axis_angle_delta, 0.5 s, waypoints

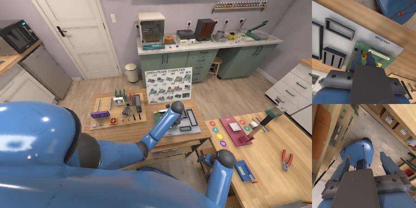R 300 -240 890, 0 0 -100, -26 -97 0, 94. L 486 25 930, 5 -2 -100, -66 75 -5, 19. Base. Head 20 52. Camera 101 25 1639, 58 21 -79, 34 -94 0

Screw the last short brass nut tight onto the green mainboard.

right position: 0.0 0.0 0.0
left position: 0.8 -2.9 -1.6; rotation: 0.22 0.55 -0.80 5.4; gripper: 0.0
base: 0.0 0.0 0.0
head: -0.1 0.0
